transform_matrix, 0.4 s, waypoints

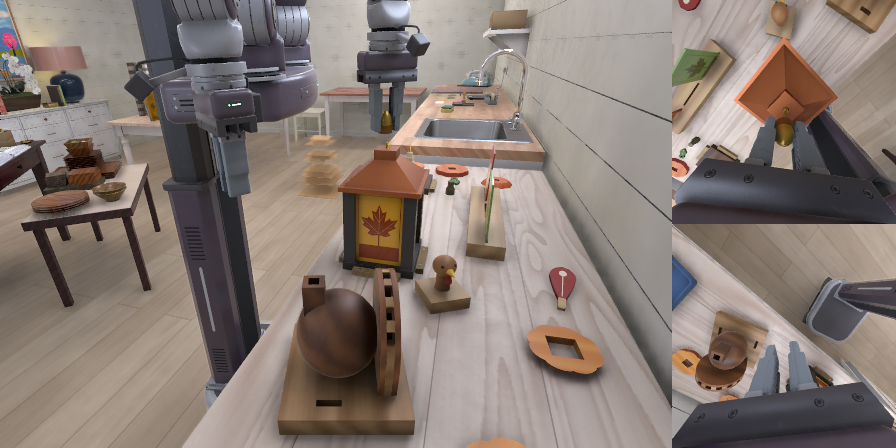R 96 -439 243, 1 0 -100, -61 80 -1, 18. L 307 -202 277, 0 1 -100, -95 -32 0, 26. Base. Camera 275 -907 406, -8 90 -43, 100 8 -3
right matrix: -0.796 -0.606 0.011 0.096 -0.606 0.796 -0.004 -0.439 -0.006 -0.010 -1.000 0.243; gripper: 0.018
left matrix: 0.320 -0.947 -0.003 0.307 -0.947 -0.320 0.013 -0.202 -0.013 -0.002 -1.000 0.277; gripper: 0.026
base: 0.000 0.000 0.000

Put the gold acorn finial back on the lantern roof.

left matrix: 0.323 -0.946 -0.006 0.307 -0.946 -0.323 0.010 -0.203 -0.011 0.002 -1.000 0.278; gripper: 0.016
